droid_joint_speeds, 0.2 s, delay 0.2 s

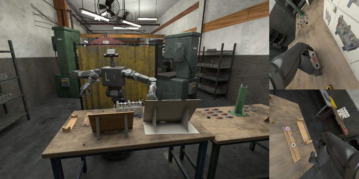R joints 96 14 -89 90 57 -103 94, 532 -46 202, -5 -10 -99, 90 -43 0, 18, tips 17 24 107, 17 70 108, 6 43 74, -10 40 66, -22 39 60. L joints 46 72 -55 71 49 -95 116, 355 669 21, -5 -3 -100, 49 -87 0, 61, tips 15 5 124, 15 -98 125, 7 -44 74, -10 -40 66, -22 -39 59. Torso joints 289. Base. Camera 1533 757 590, -92 -28 -26, -29 96 -1

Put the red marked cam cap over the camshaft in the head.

[0.00, 0.00, 0.00, 0.00, 0.00, 0.00, 0.00, 0.82, 0.000, 0.000, 0.000, 0.000, 0.000, 0.000, 0.000, 0.000, 0.000, 0.000, 0.000, 0.000, 0.000, 0.000, 0.000, 0.00, 0.00, 0.00, 0.00, 0.00, 0.00, 0.00, 0.51, 0.001, -0.023, 0.001, 0.000, 0.025, 0.001, 0.000, 0.000, 0.000, 0.000, 0.000, 0.000, 0.000, 0.000, 0.000, 0.000, 0.000, 0.000, 0.00]
